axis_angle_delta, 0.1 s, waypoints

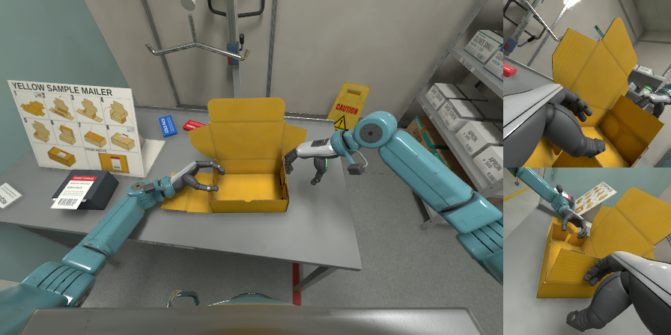R 448 -145 987, -13 9 -99, 55 84 0, 60, tips 15 9 124, 21 84 125, 4 84 125. L 464 106 944, -22 -97 -14, -96 24 -13, 45, tips 15 -16 125, 21 -77 126, 4 -76 125. Base. Head 0 52. Camera 113 0 1452, 62 0 -79, 0 -100 0

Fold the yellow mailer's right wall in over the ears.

right position: 0.4 3.2 -0.8; rotation: -0.28 -0.49 0.82 13.0; thumb: 0.0 0.0 0.0; index: 0.0 0.0 0.0; middle: 0.0 0.0 0.0
left position: -0.3 0.0 -0.7; rotation: 0.48 -0.35 0.81 0.3; gripper: 4.6; thumb: -1.0 0.1 -0.1; index: 0.0 0.0 0.0; middle: 0.0 0.1 0.0
base: 0.0 0.0 0.0
head: 0.6 -0.5
